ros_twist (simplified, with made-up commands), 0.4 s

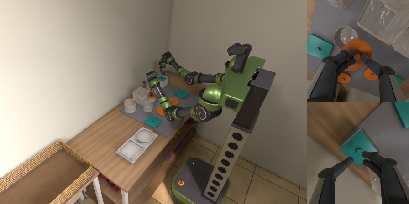R 793 -433 951, 0 0 -100, -82 58 0, 20, tips 0 -19 145, 12 18 146, -12 19 147. L 660 -56 965, 1 0 -100, 43 -90 1, 8, tips 0 13 144, 12 -12 146, -12 -11 145. Base. Camera -120 1135 2009, 42 -66 -63, -82 -57 5

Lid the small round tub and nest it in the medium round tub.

right_twist: {linear: {x: 0.000, y: 0.000, z: 0.000}, angular: {x: 0.00, y: 0.00, z: 0.00}}
right_gripper: {position: 0.020}
right_thumb: {thumb_x: 0.000, thumb_y: 0.000, thumb_z: 0.000}
right_index: {index_x: 0.000, index_y: 0.000, index_z: 0.000}
right_middle: {middle_x: 0.000, middle_y: 0.000, middle_z: 0.000}
left_twist: {linear: {x: -0.001, y: 0.030, z: 0.002}, angular: {x: 0.00, y: 0.01, z: -0.02}}
left_gripper: {position: 0.000}
left_thumb: {thumb_x: 0.000, thumb_y: 0.000, thumb_z: 0.000}
left_index: {index_x: 0.000, index_y: 0.000, index_z: 0.000}
left_middle: {middle_x: 0.000, middle_y: 0.000, middle_z: 0.000}
cmd_vel: {linear: {x: 0.000, y: 0.000}, angular: {z: 0.000}}
